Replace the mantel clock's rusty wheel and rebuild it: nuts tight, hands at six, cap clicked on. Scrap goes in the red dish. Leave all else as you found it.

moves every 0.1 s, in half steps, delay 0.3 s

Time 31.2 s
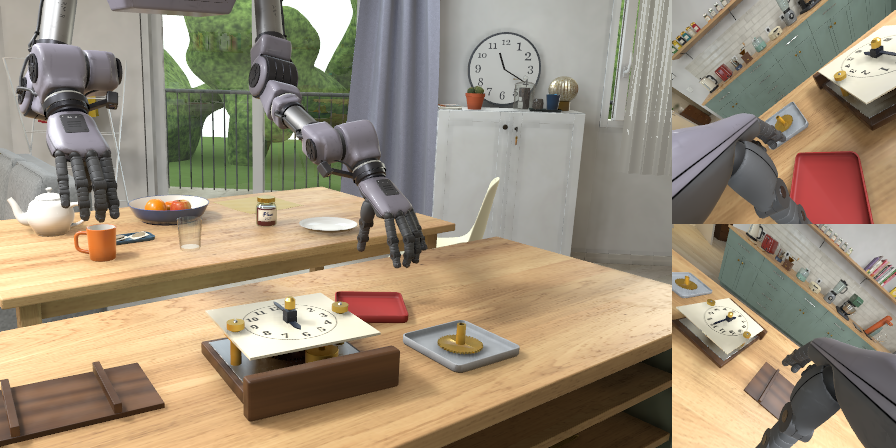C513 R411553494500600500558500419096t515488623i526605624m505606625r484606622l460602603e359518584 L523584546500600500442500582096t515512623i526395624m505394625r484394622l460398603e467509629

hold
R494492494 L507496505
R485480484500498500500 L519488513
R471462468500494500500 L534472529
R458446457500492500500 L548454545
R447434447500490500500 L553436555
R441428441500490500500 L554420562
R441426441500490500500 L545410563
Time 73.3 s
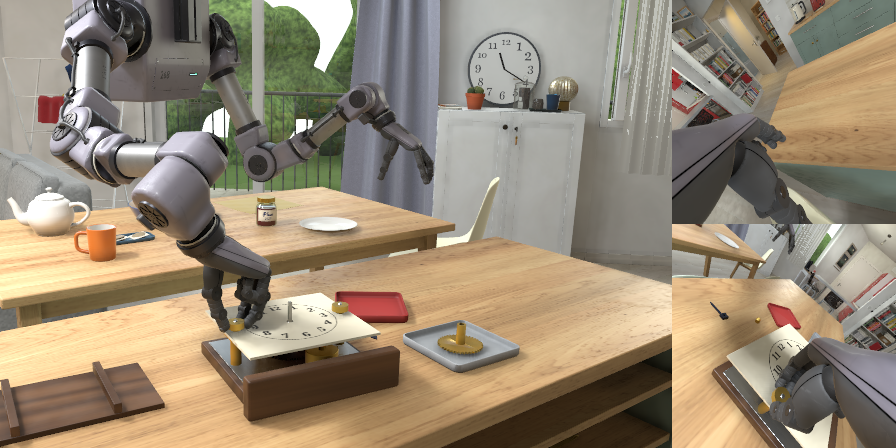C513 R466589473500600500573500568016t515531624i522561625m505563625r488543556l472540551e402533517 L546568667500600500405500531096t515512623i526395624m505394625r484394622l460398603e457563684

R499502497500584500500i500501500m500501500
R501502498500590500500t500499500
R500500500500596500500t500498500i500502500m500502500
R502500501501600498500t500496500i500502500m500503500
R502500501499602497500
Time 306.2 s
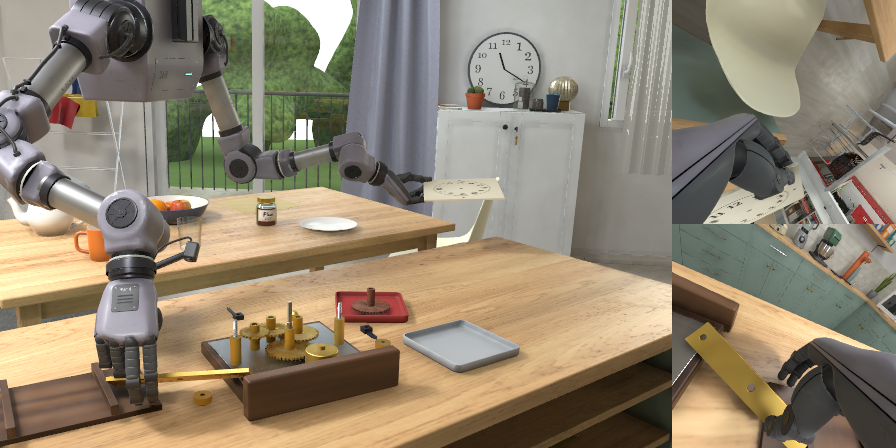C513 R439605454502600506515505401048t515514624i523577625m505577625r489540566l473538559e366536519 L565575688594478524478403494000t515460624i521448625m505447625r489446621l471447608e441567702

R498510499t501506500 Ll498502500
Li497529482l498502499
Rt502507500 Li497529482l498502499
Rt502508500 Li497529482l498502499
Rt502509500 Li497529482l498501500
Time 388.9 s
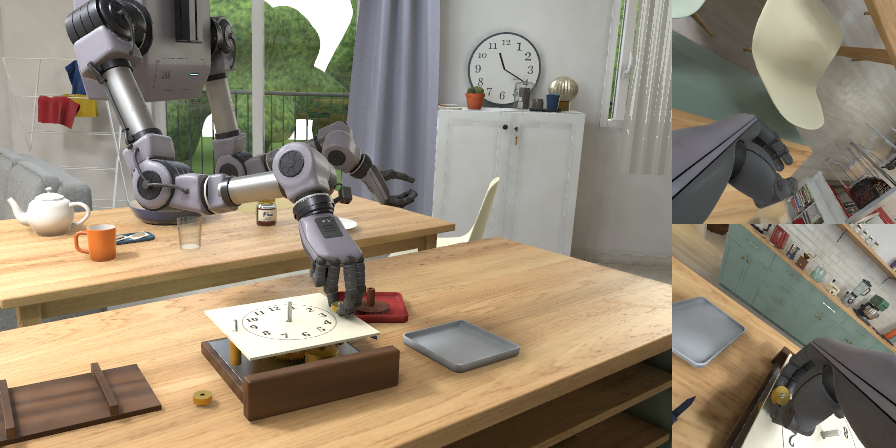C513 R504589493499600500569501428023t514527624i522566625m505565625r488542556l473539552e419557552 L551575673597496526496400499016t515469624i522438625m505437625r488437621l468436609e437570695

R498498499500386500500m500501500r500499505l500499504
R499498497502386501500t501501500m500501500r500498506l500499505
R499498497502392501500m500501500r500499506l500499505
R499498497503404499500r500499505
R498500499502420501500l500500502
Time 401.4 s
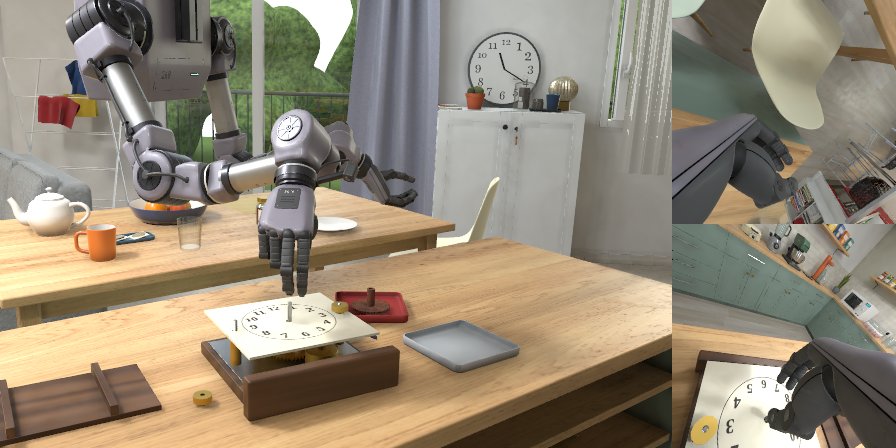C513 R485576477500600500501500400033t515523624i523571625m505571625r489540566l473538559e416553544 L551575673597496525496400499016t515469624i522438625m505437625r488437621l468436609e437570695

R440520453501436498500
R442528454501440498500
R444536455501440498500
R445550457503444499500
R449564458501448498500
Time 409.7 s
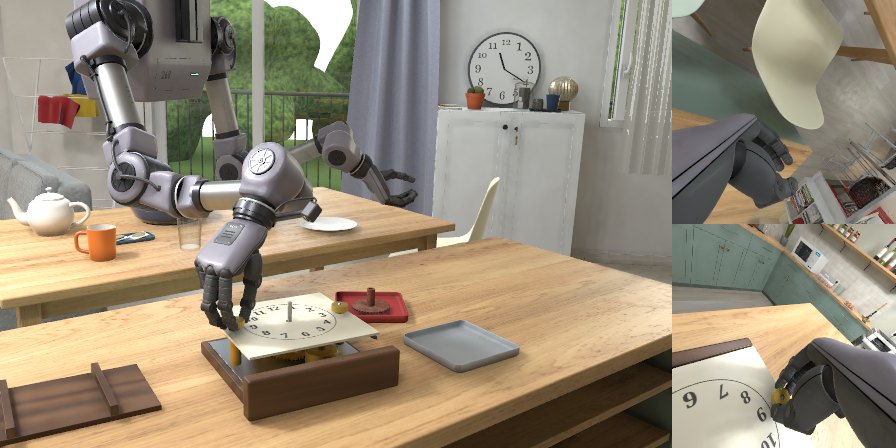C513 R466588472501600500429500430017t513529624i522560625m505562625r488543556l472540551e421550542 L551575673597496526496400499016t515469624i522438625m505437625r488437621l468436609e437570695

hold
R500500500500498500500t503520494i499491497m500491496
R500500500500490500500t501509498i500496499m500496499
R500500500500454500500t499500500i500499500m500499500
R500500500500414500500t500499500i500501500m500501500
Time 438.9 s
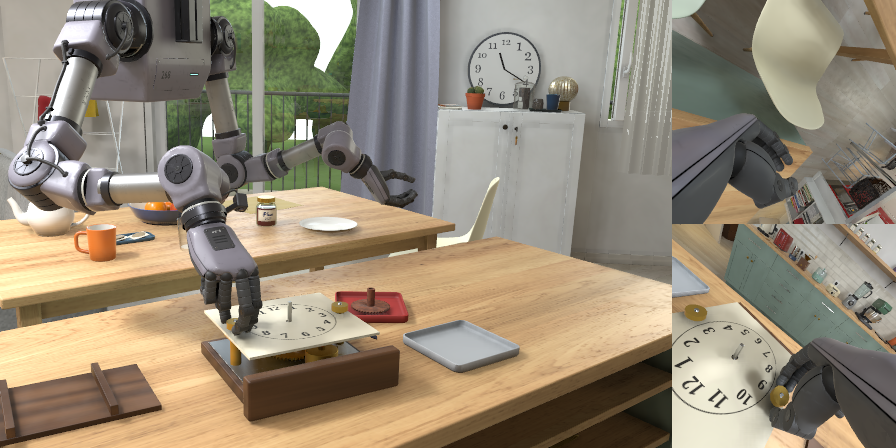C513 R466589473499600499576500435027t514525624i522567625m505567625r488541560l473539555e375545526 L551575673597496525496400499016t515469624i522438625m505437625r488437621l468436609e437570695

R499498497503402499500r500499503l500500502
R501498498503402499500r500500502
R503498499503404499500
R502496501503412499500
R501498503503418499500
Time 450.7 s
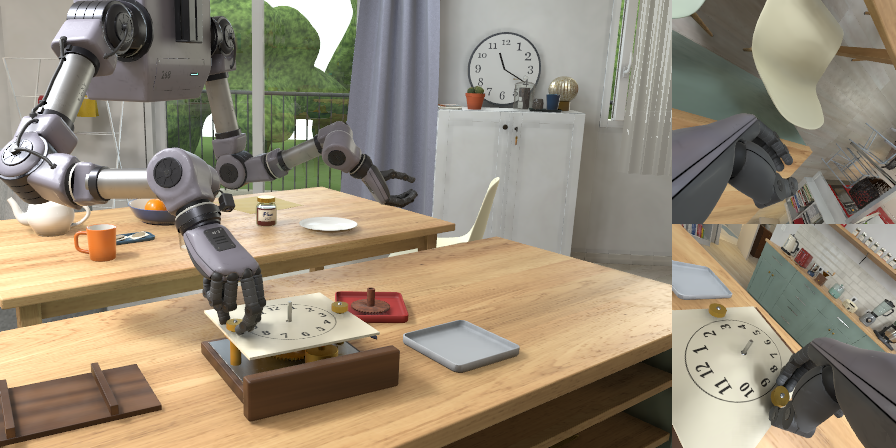C513 R466589473499600500587501450027t514525624i522568625m505568626r488542560l473538556e373540522 L551575673597496526496400499016t515469624i522438625m505437625r488437621l468436609e437570695

R501498498503406499500
R503498499503410499500
R500498500502414501500
R500498500502420501500
R501498503502444501500
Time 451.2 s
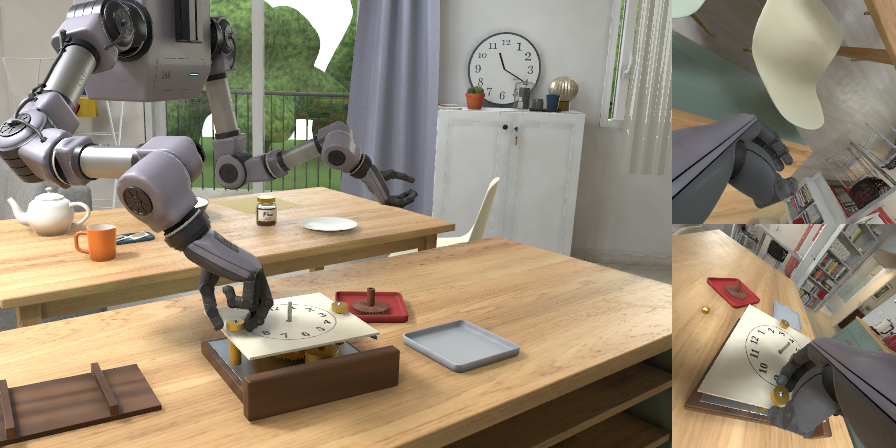C513 R465589472500600499594500534027t515525624i522568625m505568626r489540566l473538559e388535517 L551575673597496526496400499016t515469624i522438625m505437625r488437621l468436609e437570695

R502498505502474501500
hold
hold
R500500500499502502500m500498500
R500500500500504500500t500504500i500496500m500495500
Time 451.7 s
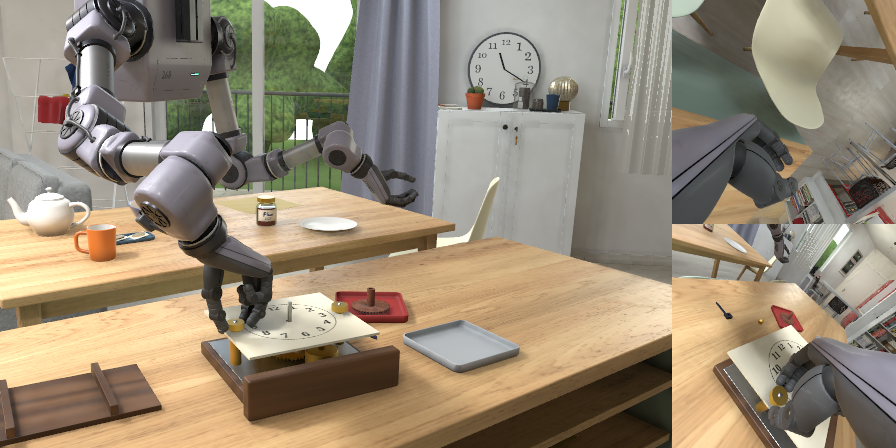C513 R465589472501600500568500573027t515525624i522568625m505568626r489540566l473538559e405531517 L551575673597496526496400499016t515469624i522438625m505437625r488437621l468436609e437570695

R498500499500506500500m500494500
R500500500500510500500t500504500i500496500m500494500
R501500498500534500500t500504500i500495500m500499499
R499500497500562500500t500504499i500498499m500497498
R496500499500582500500t501513496i500495498m500494497r500500498l500500498
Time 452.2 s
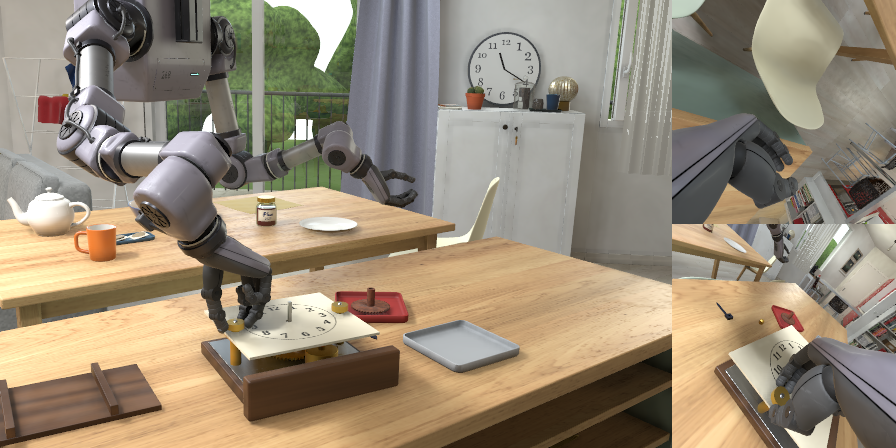C513 R465589472500600500570500571021t515528624i522565625m505564626r489540566l473538559e403532517 L551575673597496526496400499016t515469624i522438625m505437625r488437621l468436609e437570695

R497500501500590500500t503520493i499490497m500489496r500500497
R499500502500596500500t503520493i499488496m500488495r500500497l500500497
R501500503501600498500i499487496m500488495r500500497
R501500503499600497500r500500497l500500498
R501500503499602497500t503520493r500500497l500500498
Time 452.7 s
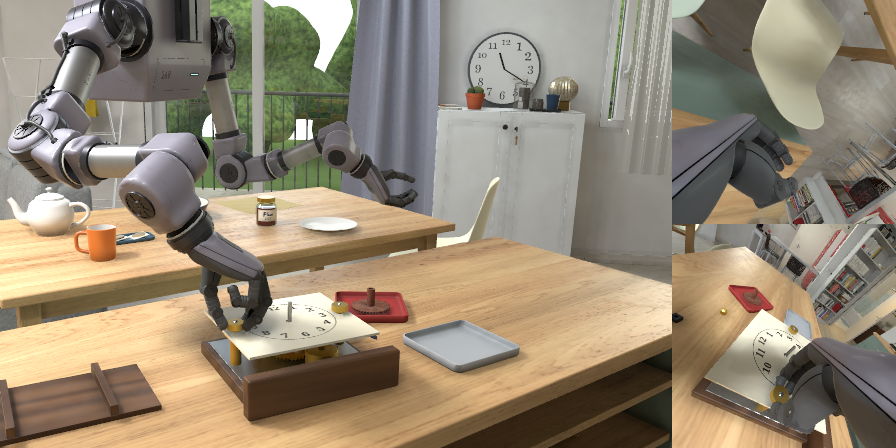C513 R465589472499600500598501518017t514531624i522565625m505563625r489540564l473538558e378535517 L551575673597496526496400499016t515469624i522438625m505437625r488437621l468436609e437570695

R502500501498604499500r500500497l500500498
R502500501498608499500
R503500499498612499500m500490496r500501498l500501498
R501500498498612499500
R501500498499614502500
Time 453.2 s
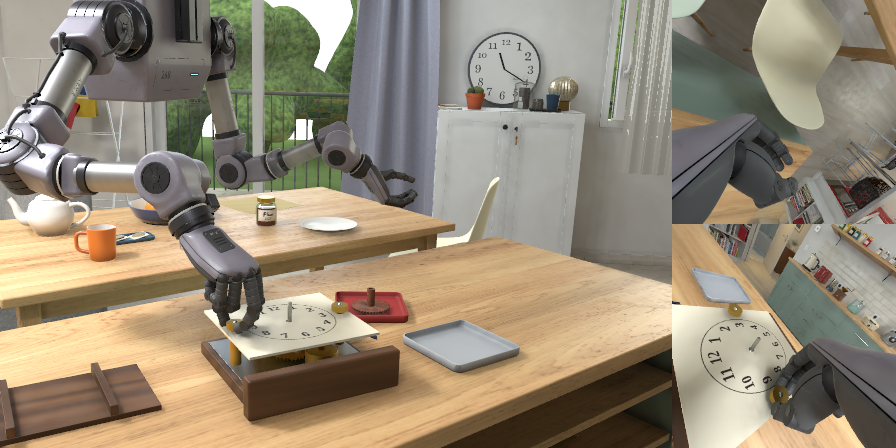C513 R466589472499600501575501434016t514531624i522564625m505562625r489540559l473538554e376547528 L551575673597496526496400499016t515469624i522438625m505437625r488437621l468436609e437570695

R501500498499614502500t505521493i499490497r500501498l500501498
R501500498499612502500
R501500498499612502500
R501498498499590504500
R498500499500474500500
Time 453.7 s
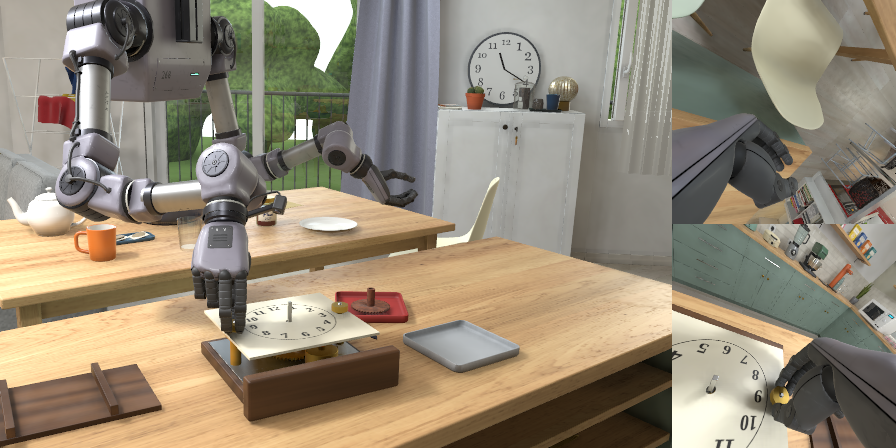C513 R466589472501600501488501401017t512530624i522562625m505561625r488542557l472539552e403556541 L551575673597496526496400499016t515469624i522438625m505437625r488437621l468436609e437570695

hold
R492500504t505522492i500495498m500487495r500501500l500501500
hold
Rt499521492i499492497m500489495
R496500501499506502500t498514495i500495498m500491496
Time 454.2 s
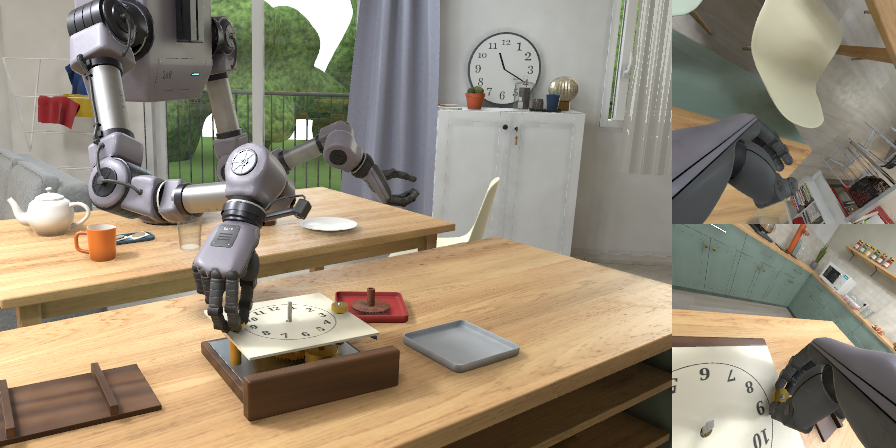C513 R466589472502600500471501404016t519531624i522561625m505562625r488542556l472540551e406556542 L550576673597497526497400499016t515469624i522438625m505437625r488437621l468436609e437570695

R496500501499520504500t498515495
R494502500499532504500t499518494i500494498m500490496
R494502500501538503500t499521493i499493498m500489495
R493502502501536503500m500488495
R493502502501528503500t501521493
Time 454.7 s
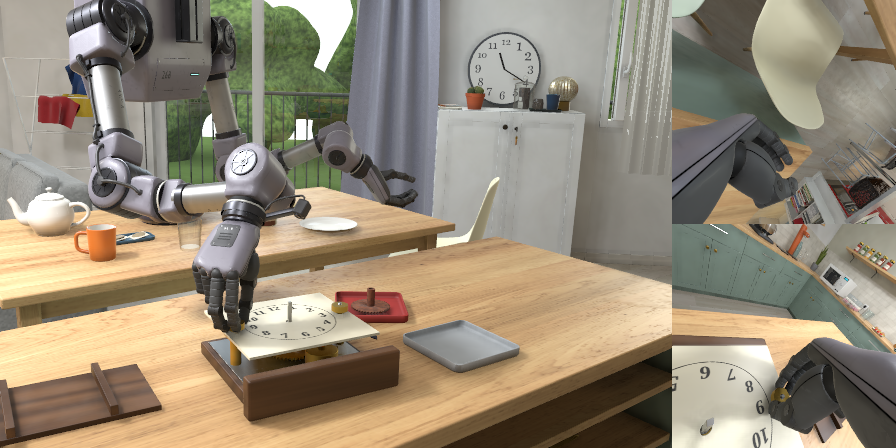C513 R466589472501600500463500407016t517531624i522562624m505563626r488543556l472540551e410555543 L551575673597496526496400499016t515469624i522438625m505437625r488437621l468436609e437570695

R493502502499520502500
R490502503499514502500
R492502504501514503500
R492502504501514503500t504522492
R493502502501512503500
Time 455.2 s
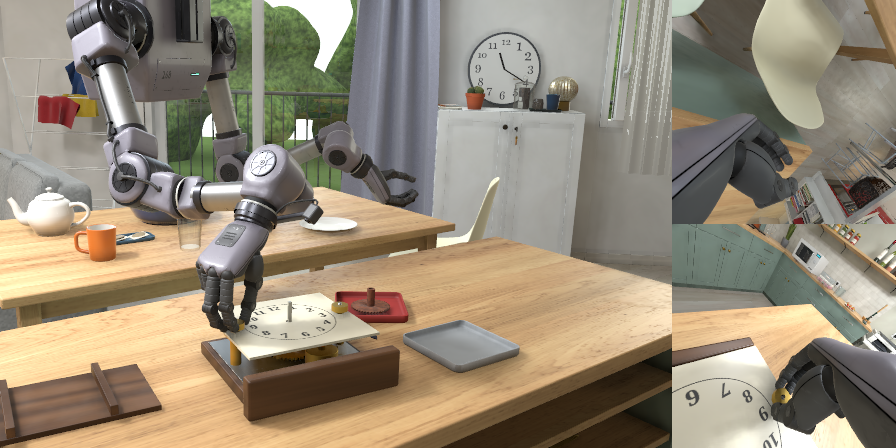C513 R466589472501600499442500418016t513530624i522560624m505563626r488543556l472540551e416553543 L551575672597496526496400499016t515469624i522438625m505437625r488437621l468436609e437570695

R492502504502512501500
R493502502502512501500
R493502502499512502500t506522493m500487494
R493502502499512502500
R493502502502512501500
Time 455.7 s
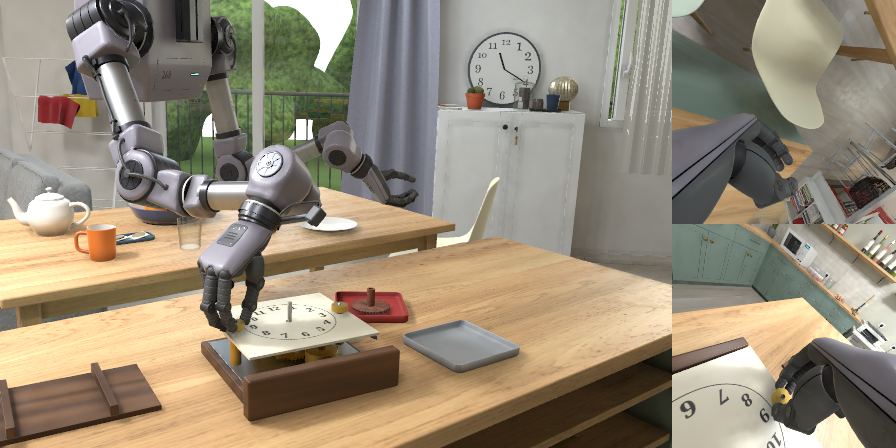C513 R466589472501600500435500424017t513530624i522561624m505563626r488543556l472540551e419551543 L551575672597496526496400499016t515469624i522438625m505437625r488437621l468436609e437570695

R493502502502512501500
R493502502501510503500
R497500501500496500500
Rt506523492m500491496
hold
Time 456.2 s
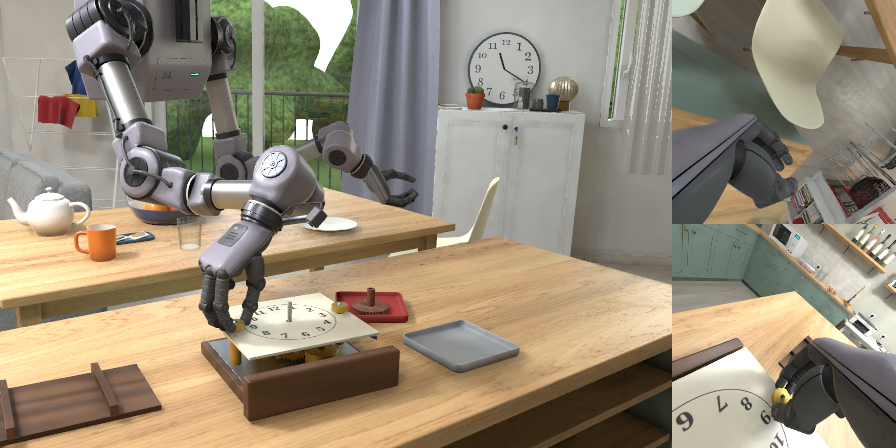C513 R466589472500600500428500430017t513529624i522562624m505561625r488543556l472540551e421550542 L551575673597496526496400499016t515469624i522438625m505437625r488437621l468436609e437570695

R501500498
hold
Rt503513496i500495498m500495498
Rt500501500i500499500m500499500
Rt500499500i500501500m500501500
hold
Rt501500500i500501500m500501500
Rt501500500i500502500m500501500
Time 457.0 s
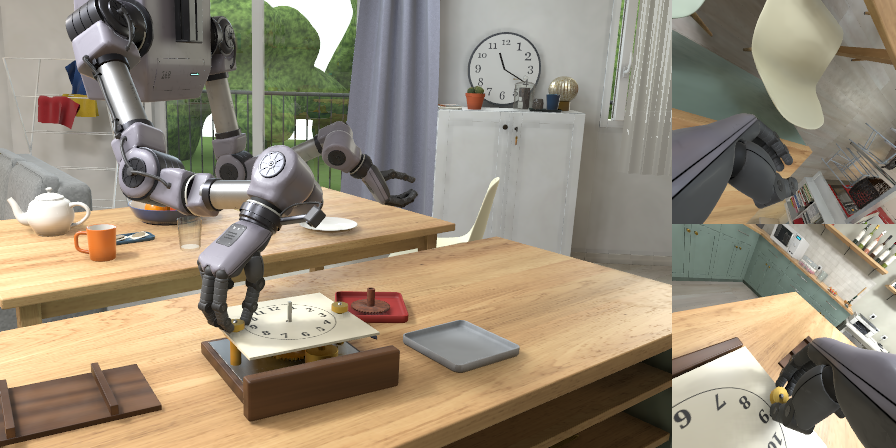C513 R466589472500600500430500429020t514527624i522564625m505562625r488543556l472540551e420550542 L551575673597496526496400499016t515469624i522438625m505437625r488437621l468436609e437570695

Rt501496500i500504500m500505500
Rt501494500i501506501m500510500r500498504l500498504
R500494500t500496500m500508500r500497506l500499504
R500480500m500504500r500498508l500499504
R500474500i500501500l500499504
Rt500501500r500500504l500499504
R500496500l500499503
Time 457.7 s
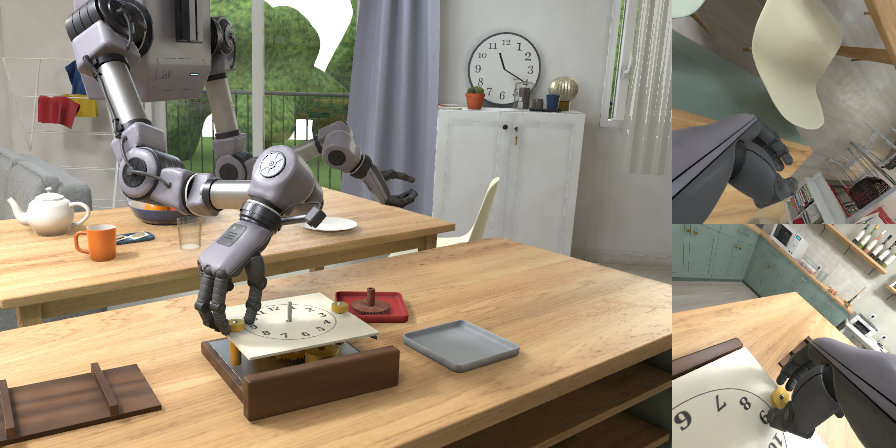C513 R466588472500600500430500429033t515522625i523570626m505571625r489540560l473539554e420550542 L551575673597496526496400499016t515469624i522438625m505437625r488437621l468436609e437570695

hold
hold
Rt500499500i500501500m500499500l500500501
Rt500493501i501509502m500491495
Rt500481502i502521502m500481481
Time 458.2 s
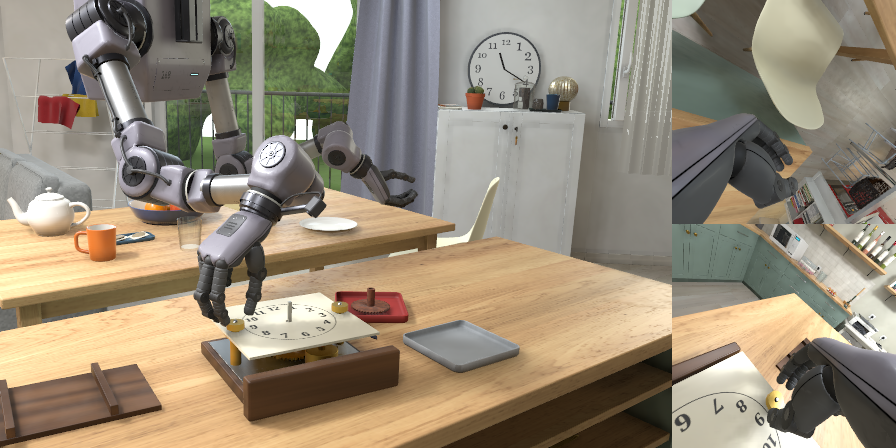C513 R466585472500600500430500429033t515523625i523571626m505571625r489540566l473538559e421550542 L551575673597496526496400499016t515469624i522438625m505437625r488437621l468436609e437570695

Rt500471499i503528499m500475462
Rt500473497i502524497m500483458
hold
Rm500499489
Rm500500496
hold
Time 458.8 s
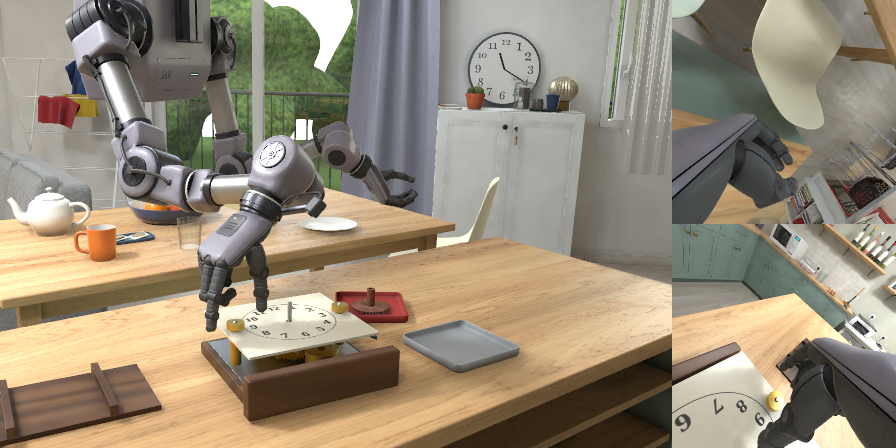C513 R466585472500600500430500429066t515492624i526603625m505544581r489540566l473538560e421550542 L551575673597496526496400499016t515469624i522438625m505437625r488437621l468436609e437570695

R503496503500496500500t500508501i500497501
R511490510500484500500t500512501i499494501
R522488521500468500500t500513501i499491501
R535490532500452500500t500511496i499490500
R543494539500440500500t500511491i499490498
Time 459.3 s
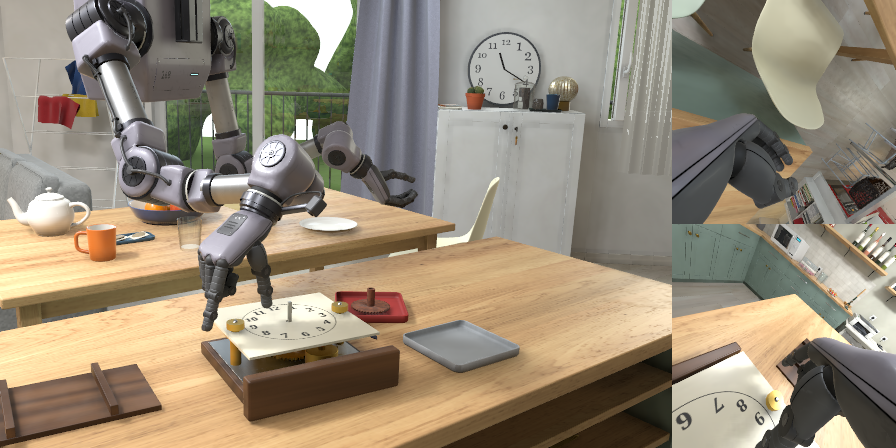C513 R467584473500600500433500425062t515495624i526602626m505544574r489540566l473538560e420550542 L551575673597496526496400499016t515469624i522438625m505437625r488437621l468436609e437570695

R548494545500432500500t500511487i499490494
R550498545500428500500t500510488i499490490
R550500545500428500500t500510493i499491487
R552502546500428500500t500510497i499491490
R552504546500428500500i499491495
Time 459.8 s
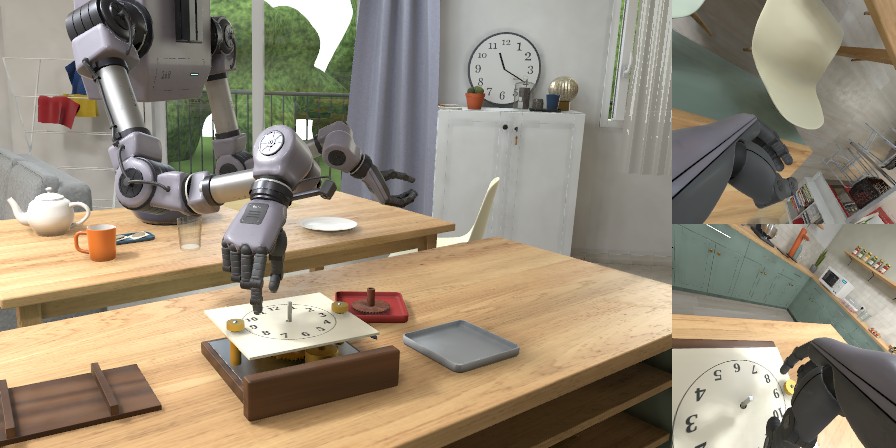C513 R478583483500600500480500402034t515514612i524583620m505544574r489540566l473538560e416557549 L551575673597496526496400499016t515469624i522438625m505437625r488437621l468436609e437570695

R550506545501428498500t500505499i499490498
R550508545501430498500i499494499
R550510545501430498500t500501500i499496500
R550512545502430501500i500498500
R548514543502428501500t500501500
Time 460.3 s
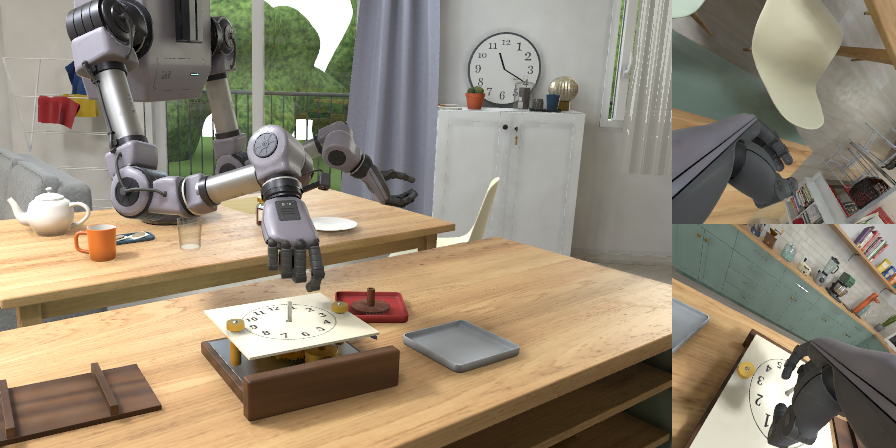C513 R491584494500600500543500410016t515525608i523569610m505544574r489540566l473538560e412561555 L551575673597496526496400499016t515469624i522438625m505437625r488437621l468436609e437570695

R550516543501428498500t501503498i500494497m500500499r500500499l500500499
R548520543501430498500t500499500i500500499m500499500r500500501l500500499
R550524545502428501500t500499501i500501501l500499500
R550530545502430501500m500500501r500500501l500500501
R550538543503432499500i500501501
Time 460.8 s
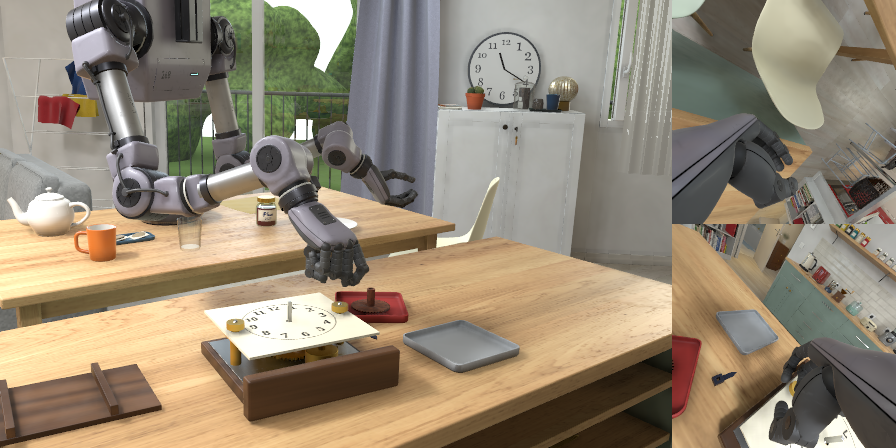C513 R503588506500600499588500452012t516527607i522564608m505544574r489540565l473538559e414560555 L551575673597496526496400499016t515469624i522438625m505437625r488437621l468436609e437570695

R545548541501436498500
R537560534500446500500
R529566527500458500500
R516560514503478499500
R505542504501492498500
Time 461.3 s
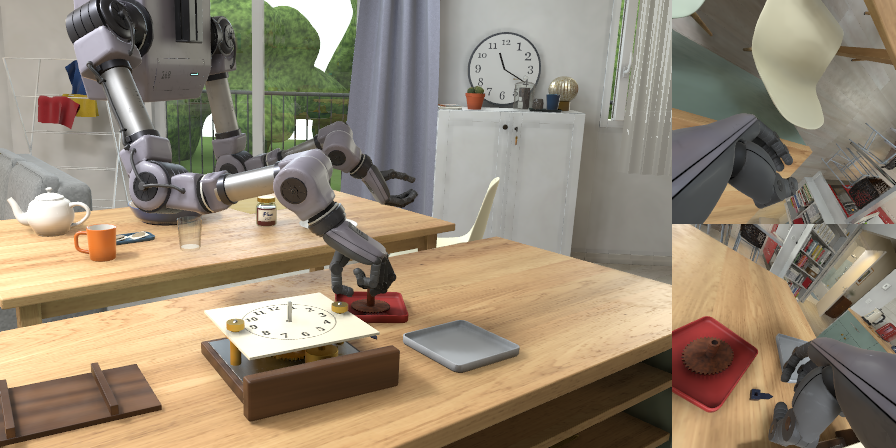C513 R515598516499600499600501507014t515525609i523567610m505543575r489540566l473538560e423556555 L551575673597496526496400499016t515469624i522438625m505437625r488437621l468436609e437570695

R498522499500498500500
hold
hold
hold
R497512501t500504500i500497500
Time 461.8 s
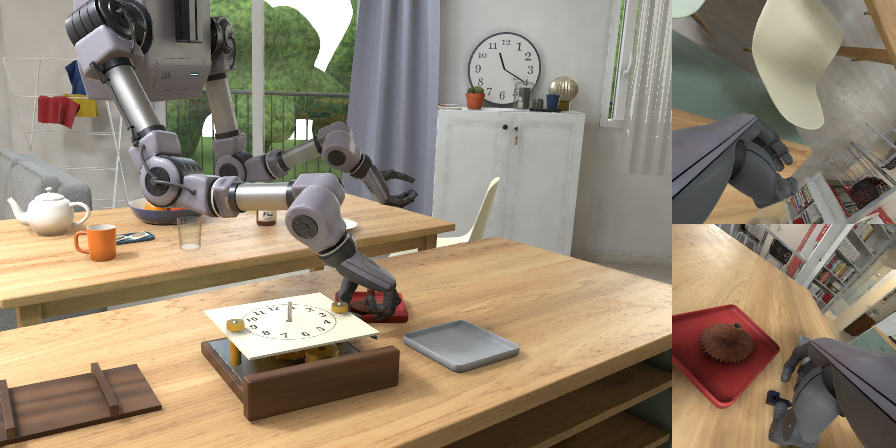C513 R517607518500600500598500518014t515525609i523567610m505543575r489540566l473538560e426555555 L551575673597496526496400499016t515469624i522438625m505437625r488437621l468436609e437570695

R497522503t500506500i500495500
R497526503i500495500
R497520501i500495500
R500512500i500495500
R500504500500498500500t500501500i500495500
Rt500499499i500498499m500500499l500500499
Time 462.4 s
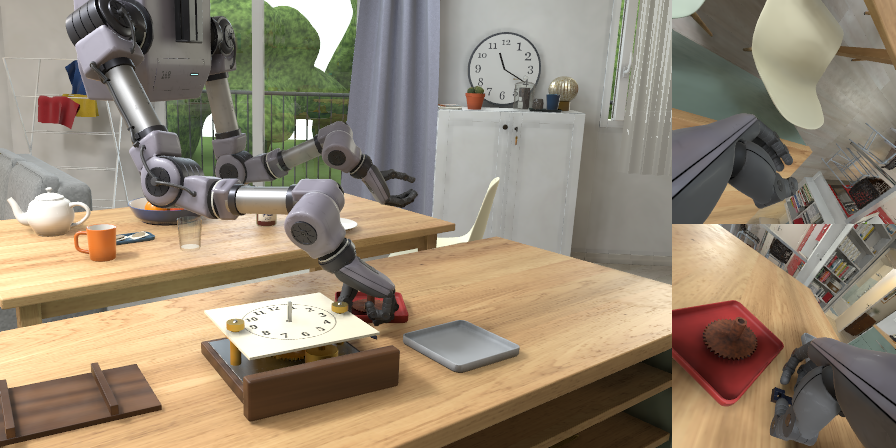C513 R516611519500600500598500518007t516531609i522562610m505543575r489540566l473538560e426555556 L551575673597496526496400499016t515469624i522438625m505437625r488437621l468436609e437570695

R500500500500500500500t501504497i500495497m500500497r500500498l500500498
R500500500500502500500t501510495i499492495r500500497l500500497
Rt501511495i499491495m500500497r500500497
R500500500t501512495i499489494m500500497r500500497l500500498
R500500500m500500497r500500497l500500498
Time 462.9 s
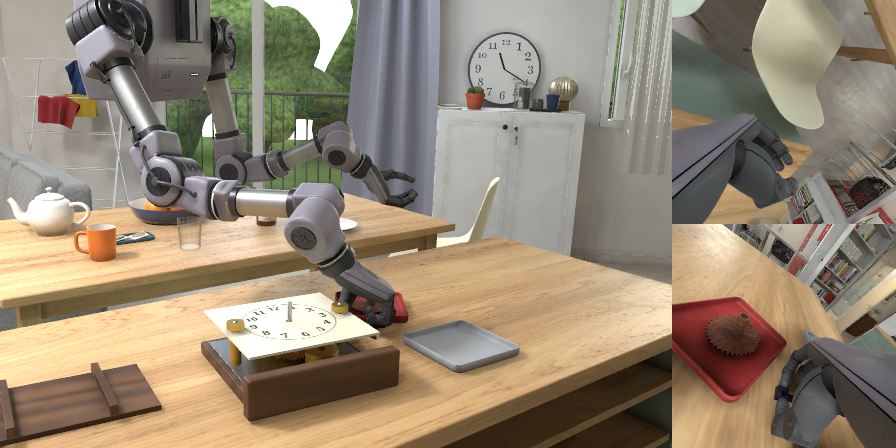C513 R516612519500600500598500518004t516531608i522558609m505544573r489540565l473538559e427555556 L551575673597496526496400499016t515469624i522438625m505437625r488437621l468436609e437570695

R500492500t502512496m500500497r500500497l500500498
R500480500m500500497r500500497l500500498
R500458500
R500438500t503511495m500500497r500501497l500501498
R499432497
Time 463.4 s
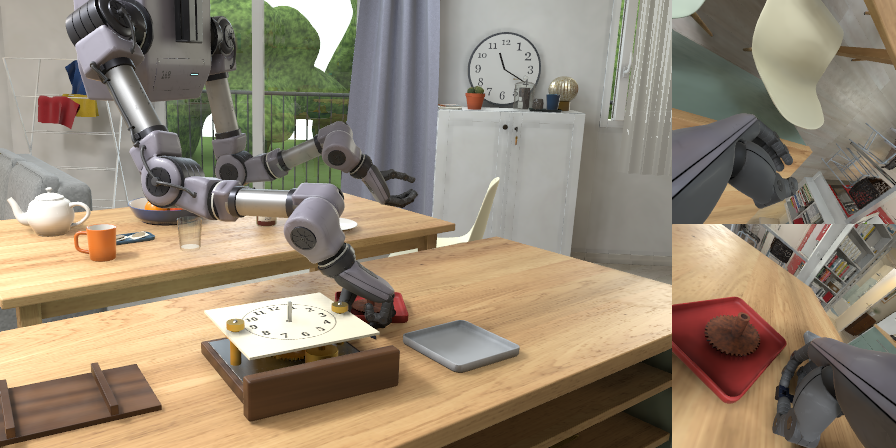C513 R517611519500600500598500518003t514532608i522558610m505544568r489540560l473538555e426555556 L551575673597496526496400499016t515469624i522438625m505437625r488437621l468436609e437570695

R494436492m500500497l500501498
R481446476m500501498r500501499l500501498
R464452457502498501500
R449456439
R441458428501496498500m500501499r500501499l500501499
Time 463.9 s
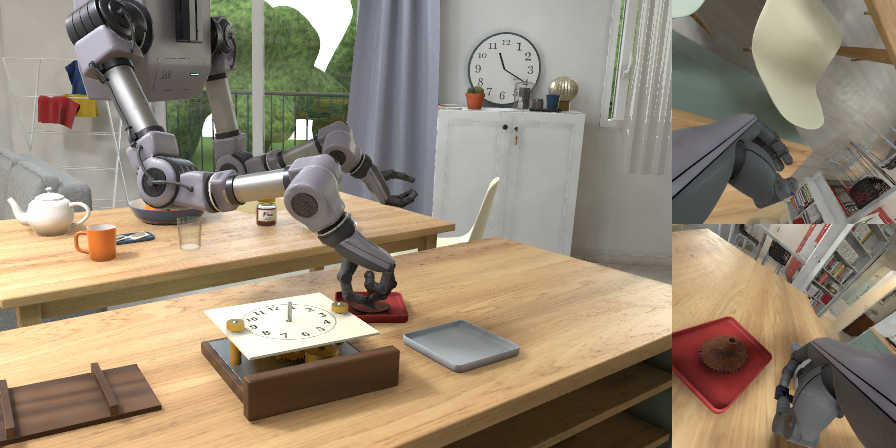C513 R516596518500600500598500518003t515532608i522558610m505544564r488541557l473539552e424555553 L551575673597496526496400499016t515469624i522438625m505437625r488437621l468436609e437570695

R436462424
R434468423
R434472423501498498500
R435476421501496498500
R437484427
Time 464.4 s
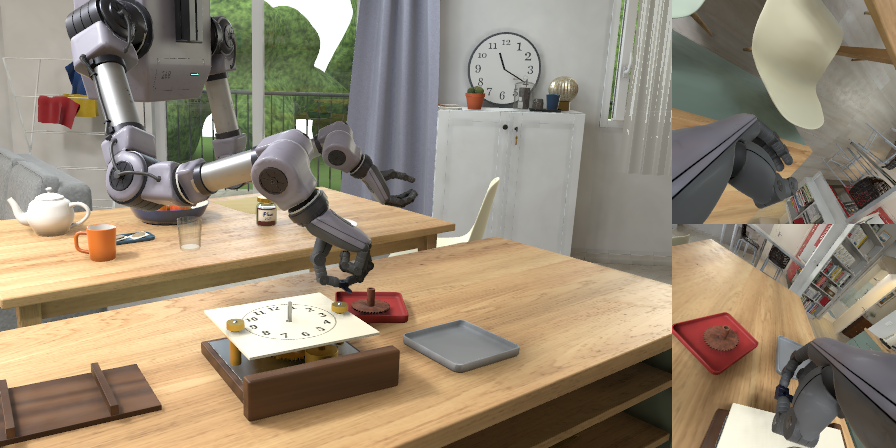C513 R502586501501600500598499520004t515532608i522558610m505545562r488543556l472540551e410550536 L551575673597496525496400499016t515469624i522438625m505437625r488437621l468436609e437570695

R448496437
R465510460
R482518479
R494514494500498500500
hold
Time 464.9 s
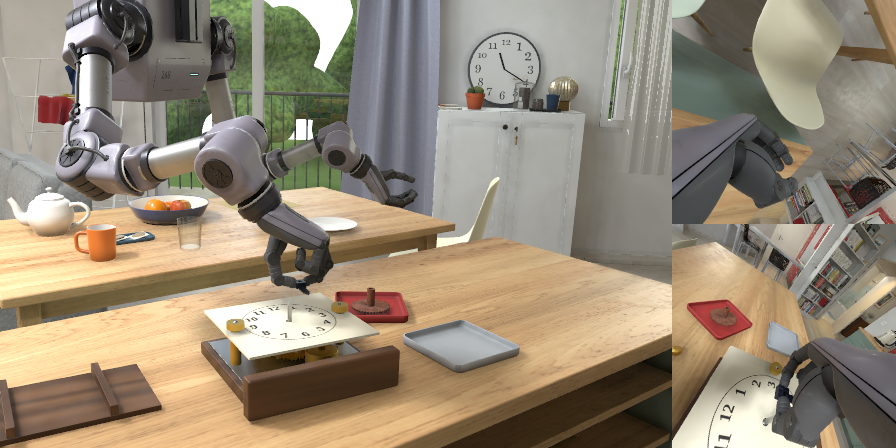C513 R487582483502600500598498522004t515532608i522558610m505545562r488543556l472540551e398542524 L551575673597496525496400499016t515469624i522438625m505437625r488437621l468436609e437570695

hold
hold
hold
R502502501501498498500
R502504501499496497500
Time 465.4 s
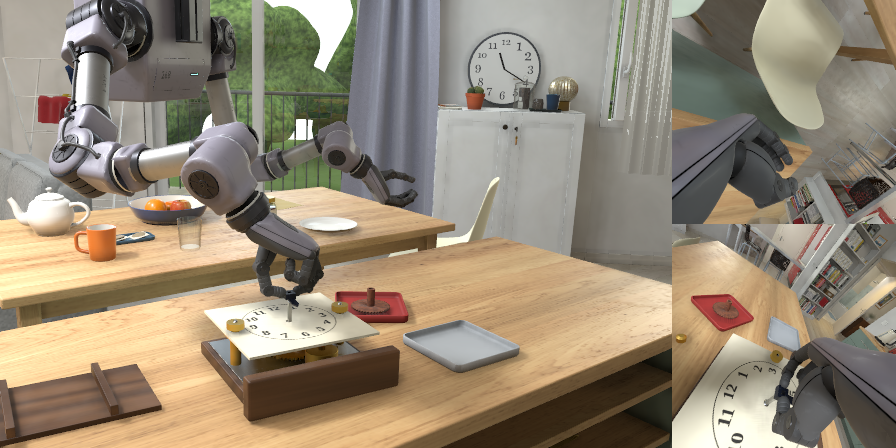C513 R485584481502600500597498523004t515532608i522558610m505545562r488543556l472540551e398542523 L551575673597496526496400499016t515469624i522438625m505437625r488437621l468436609e437570695

R502504501499496497500
R500504500498496499500
R500506500
R500510500500498500500
R500512500
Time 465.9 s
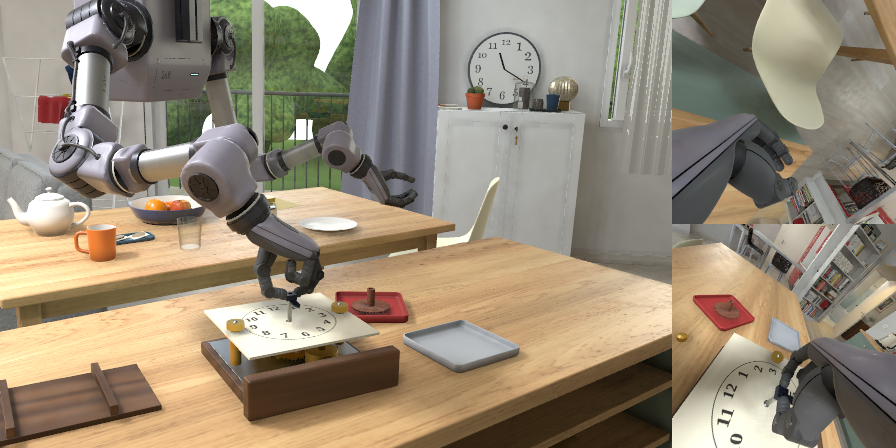C513 R485585482503600500597497525004t515532608i522558610m505545562r488543556l472540551e398542524 L551575673597496526496400499016t515469624i522438625m505437625r488437621l468436609e437570695

R500512500
R500512500
R500512500
R500512500
R500512500
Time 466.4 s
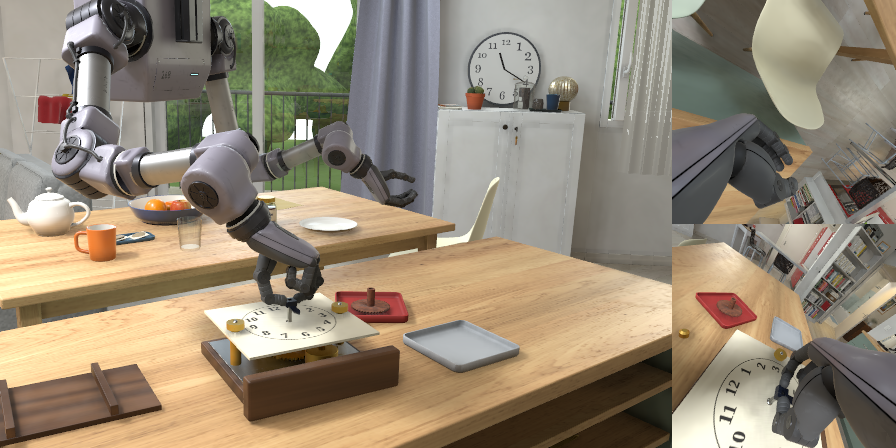C513 R485587482503600500597497526004t515532608i522558610m505545562r488543556l472540551e399543524 L551575673597496526496400499016t515469624i522438625m505437625r488437621l468436609e437570695

R500512500
R500512500
R500512500
R502512501
R502512501t502511496i499488493
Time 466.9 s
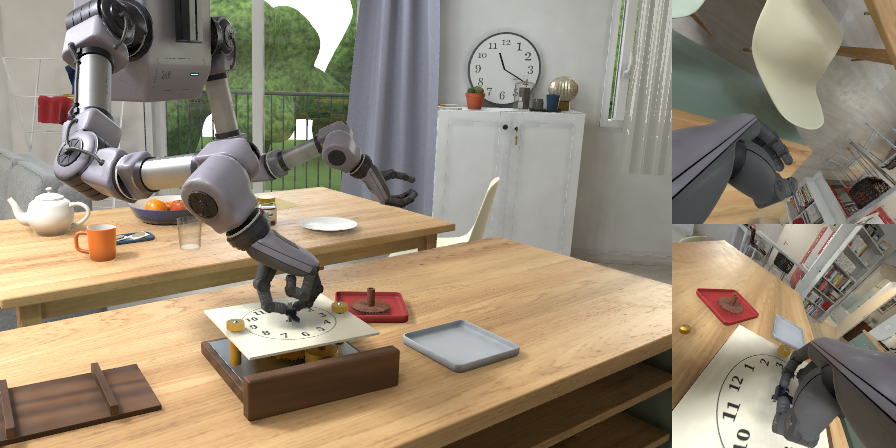C513 R485591482503600500597497526004t515532608i522558610m505545562r488543556l472540551e400543525 L551575673597496526496400499016t515469624i522438625m505437625r488437621l468436609e437570695

R500508500
hold
hold
R500500500t502507498i500493496
Rt500501499i500499499
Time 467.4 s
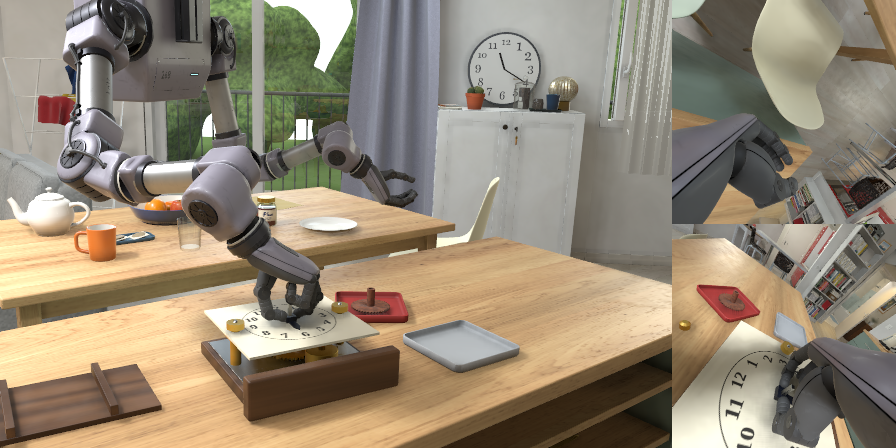C513 R486593482503600500597497526004t515532608i522557610m505545562r488543556l472540551e401544526 L551575673597496526496400499016t515469624i522438625m505437625r488437621l468436609e437570695

Rt500499500i500501500
hold
Rt500499500i500501500
Rt500499500i500501500
R500498500t500495500i500504500
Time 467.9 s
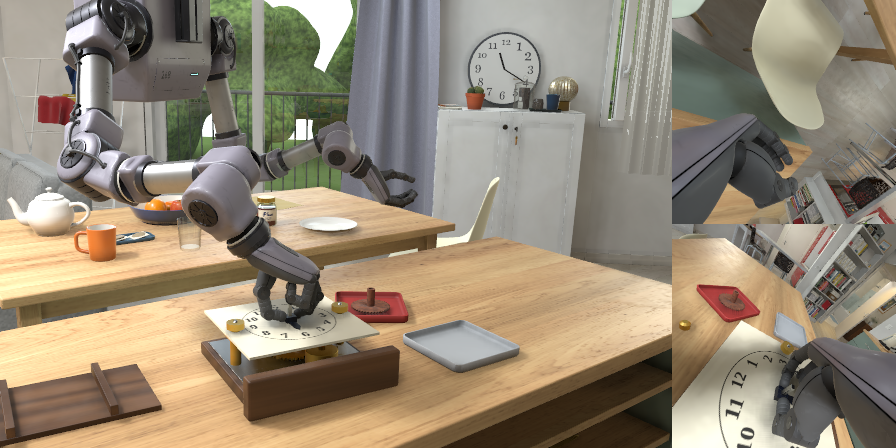C513 R486593482503600500597497526007t514530609i522559610m505545562r488543556l472540551e401544526 L551575673597496526496400499016t515469624i522438625m505437625r488437621l468436609e437570695

R500494500t501492500i501509500m500499505r500498504l500498503
R500480500t501495500i501507500m500498507r500499505l500499504
R499466502t501499500m500498507r500500506l500499504
R494466511m500500506r500499506l500499505
R486474527m500500505l500499504
R471492551501502503500t500501500r500499503l500499504
R460508575
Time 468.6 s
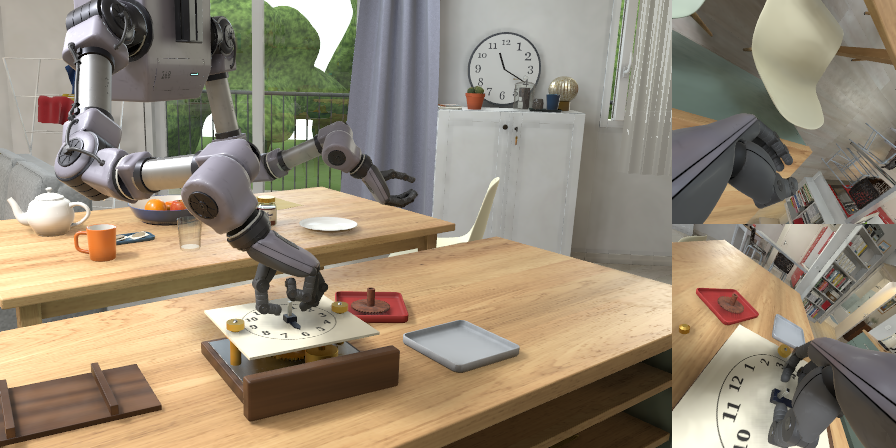C513 R485588482503600500597497526015t516525609i523567610m505543570r488542561l473539555e398543524 L551575673597496526496400499016t515469624i522438625m505437625r488437621l468436609e437570695

R451520589r500500501
R449526594502502501500
R449532596
R451536597501502503500
R452540593
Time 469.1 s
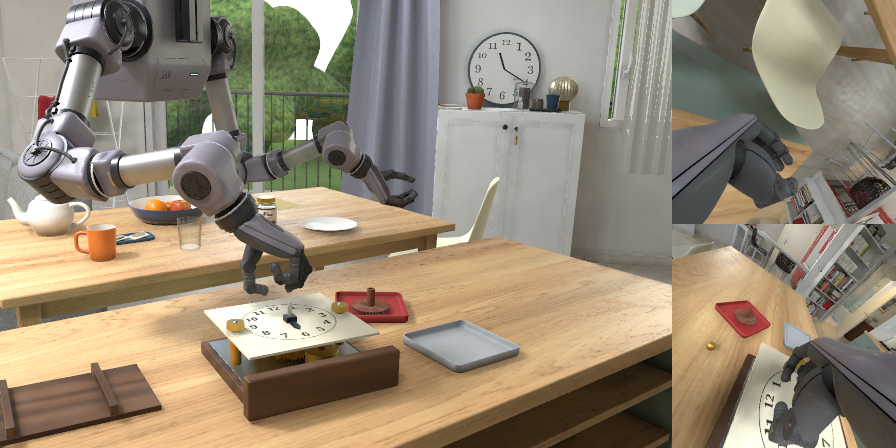C513 R476588498502600499597498525014t516526609i523567610m505543574r489540566l473538559e378545526 L551575673597496526496400499016t515469624i522438625m505437625r488437621l468436609e437570695

R453542589
R455546584501502503500
R462548571
R476546549
R487538523
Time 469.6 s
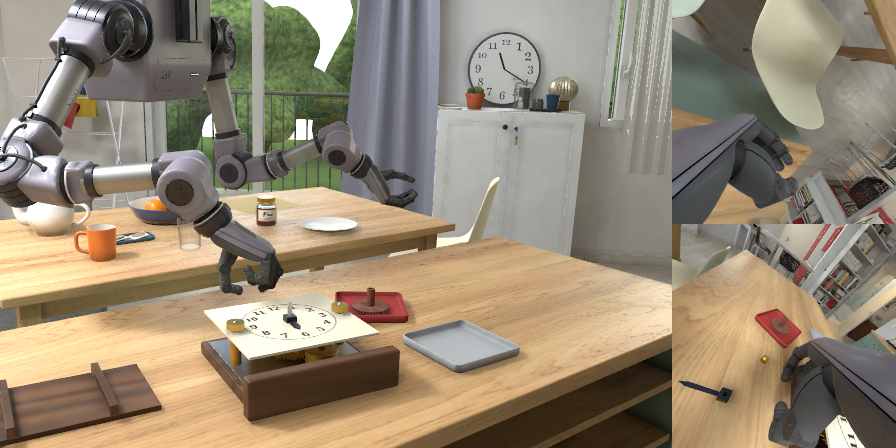C513 R464598522501600500597499523014t516526609i523567610m505543574r489540566l473538559e361551537 L551575673597496526496400499016t515469624i522438625m505437625r488437621l468436609e437570695

R496522505
hold
R500502500
hold
R503502499t500501500i500498500
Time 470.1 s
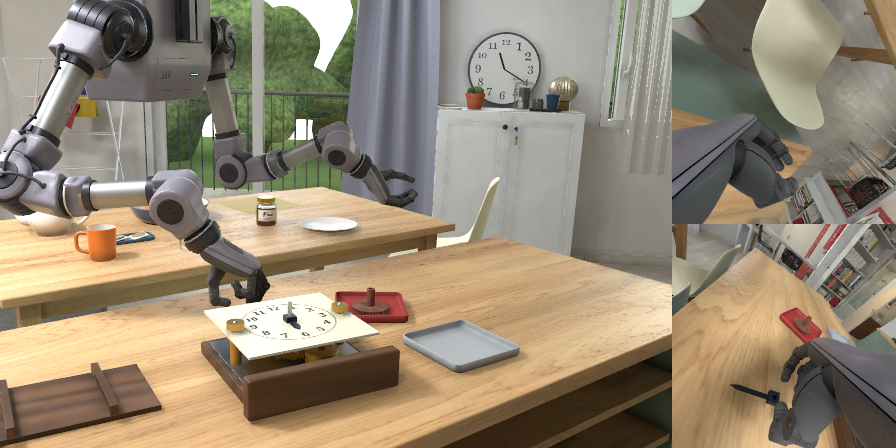C513 R459607531500600500597500523014t516526609i523567610m505543574r489540566l473538559e358556546 L551575673597496526496400499016t515469624i522438625m505437625r488437621l468436609e437570695

R502512501t500504500i500495500
R504522501i500495500
R501526503t500504500i500495500
R501522503i500495500
R500512500t500502500i500495500
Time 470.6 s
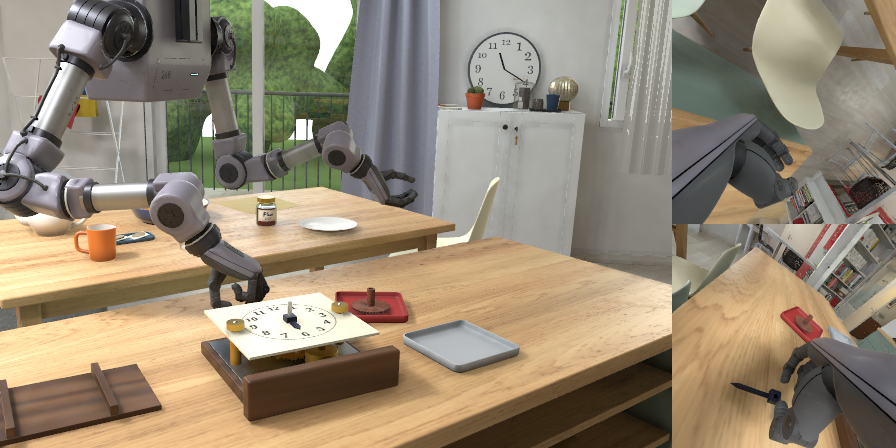C513 R459609531500600500597500523009t516529609i522563610m505543574r489540566l473538559e360557548 L551575673597496526496400499016t515469624i522438625m505437625r488437621l468436609e437570695

Rt500502500i500495500
Rt500500499i500498499
R498502499t501505497i500495496m500500498r500500498l500500498
Rt501510495i499491494m500500497r500500497
Rt501511495i499491494m500500497l500500497
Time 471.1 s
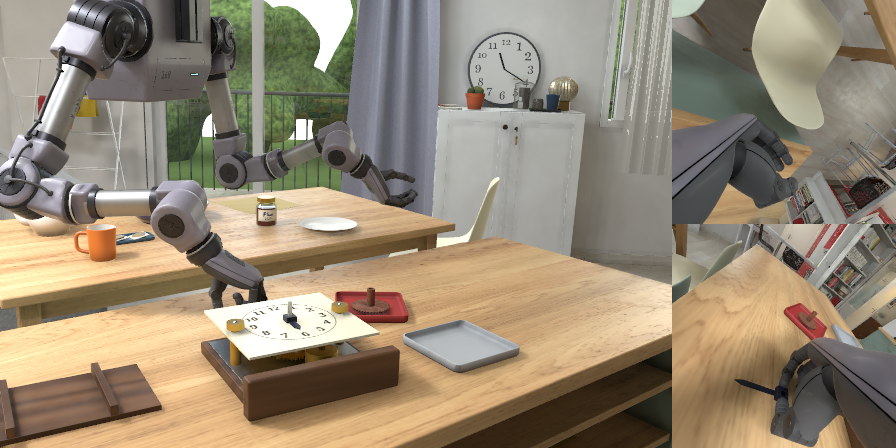C513 R460612531500600500597500523005t516531609i522558610m505543574r489540566l473538559e360558550 L551575673597496526496400499016t515469624i522438625m505437625r488437621l468436609e437570695

Rt501512495i499489494m500500497r500500497
R500498500m500500497r500500497l500500498
R500490500t502511496m500500497l500500498
R503480499m500500497r500500497l500500498
R510460484
